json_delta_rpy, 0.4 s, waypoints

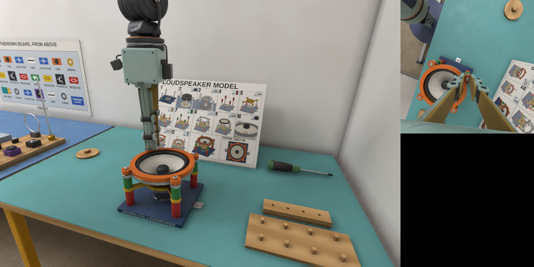R 594 -272 137, 0 0 -100, 97 25 0, 18. Camera 95 -565 375, 89 27 -36, 30 -95 2

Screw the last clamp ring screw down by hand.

{"arm": {"position": {"x": 0.4, "y": -0.8, "z": -0.5}, "rotation": {"roll": 0.0, "pitch": 0.0, "yaw": 12.5}, "grip": 0.04}}
